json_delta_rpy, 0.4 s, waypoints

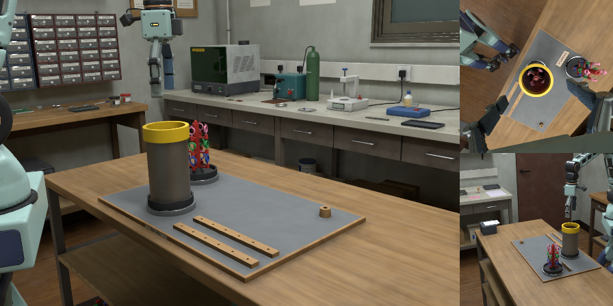R 370 273 299, 0 0 -100, 34 94 0, 134. Base. Camera 215 -782 429, 27 93 -26, 96 -29 -3

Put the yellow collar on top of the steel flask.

{"done": true}
